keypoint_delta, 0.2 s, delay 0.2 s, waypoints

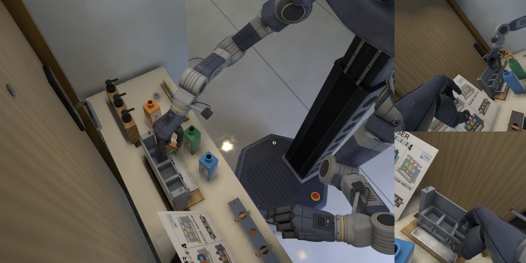R -95 919 461, 3 97 -25, -80 -13 -59, 26, tips 14 18 125, 16 74 126, 6 44 72, -10 40 63, -21 39 58. L 195 804 201, -56 82 11, 80 57 -15, 26, tips 15 -19 124, 15 -75 125, 6 -43 74, -10 -41 66, -21 -39 60. Base. Camera 1058, -1 87 50, 100 1 0

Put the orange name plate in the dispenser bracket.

R498510557479507530492499497t500495500i499507500m500500501r500500503l500500502 L499499500505504501497499501t500499500i501500500m500500500r500500500l500500500 B500500500
